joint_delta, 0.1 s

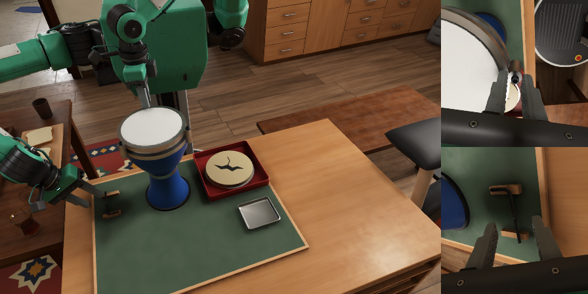R joints 94 68 -111 112 -67 56 27, 498 -259 70, -4 51 -86, 8 -86 -51, 43. L joints 153 -1 -124 110 -27 57 149, 391 -51 296, 0 0 -100, -99 17 0, 17. Torso joints 563. Base. Camera 1113 7 753, -72 14 -68, 23 97 -4

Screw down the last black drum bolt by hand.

L498501502501497500493483 B500500500
